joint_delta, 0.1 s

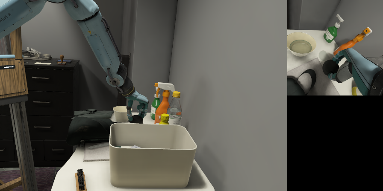R joints -34 48 30 107 23 -10 -52, 556 511 795, 1 6 -100, 26 96 6, 41, tips 14 17 125, 24 74 125, 6 73 126, -9 41 64, -21 39 58. Torso joints 565. Camera 1139 -286 1166, -55 79 -27, 81 59 8

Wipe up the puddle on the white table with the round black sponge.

R437545462440554465508485t500503500i500498500m500498500r500500500l500500500
